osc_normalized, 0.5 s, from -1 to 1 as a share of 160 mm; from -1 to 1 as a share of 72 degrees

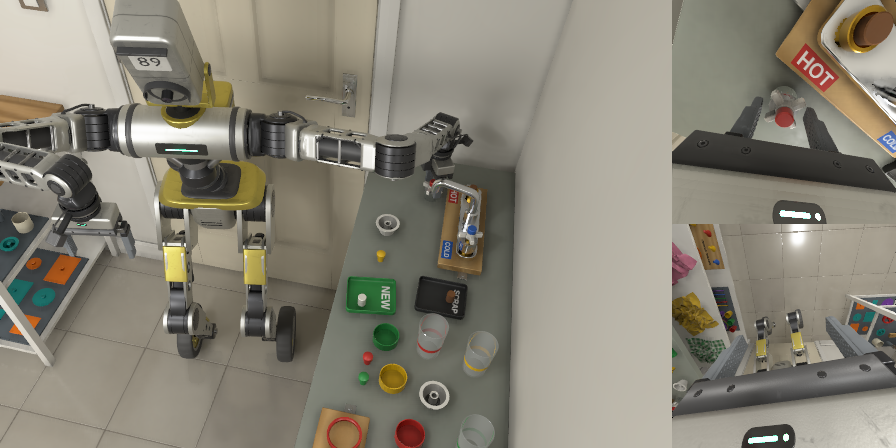R 388 -111 258, 0 0 -100, 0 -100 0, 110. L -49 625 44, 0 0 -100, 97 25 0, 58. Camera 1116 371 1190, -66 -1 -75, -3 100 2

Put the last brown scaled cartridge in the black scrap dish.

[0.000, 0.000, 0.000, 0.000, 0.000, 0.000, -1.00, 0.058, 0.297, 0.336, 0.002, 0.000, 0.001, 0.39]
